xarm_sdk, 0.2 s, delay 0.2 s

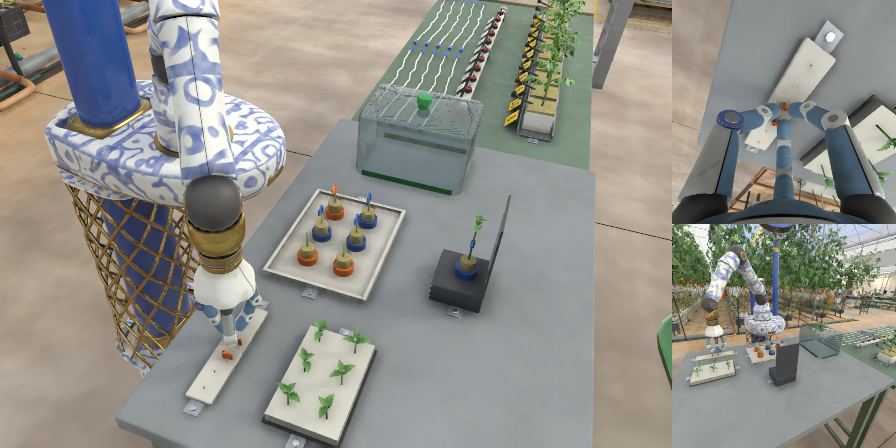R 360 -324 44, -1 0 -100, 99 10 -1, 12, tips 0 -14 146, 12 7 147, -12 7 146. Base. Camera 726 -745 719, -32 69 -65, 90 43 3
arm.set_servo_cartesian([360.2, -324.0, 43.7, -179.5, 0.1, 95.9])
arm.set_gripper_position(73)
arm.move_thumb(0.0, -13.9, 146.3)
arm.move_index(12.4, 6.7, 146.6)
arm.move_middle(-12.3, 7.2, 146.4)
base.move(0.0, 0.0, 0.0)

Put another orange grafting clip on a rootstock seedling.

arm.set_servo_cartesian([360.3, -324.1, 25.1, -179.5, 0.1, 96.1])
arm.set_gripper_position(42)
arm.move_thumb(0.0, -10.9, 146.3)
arm.move_index(8.4, 5.2, 146.6)
arm.move_middle(-9.3, 5.7, 146.4)
base.move(0.1, 0.1, 0.0)
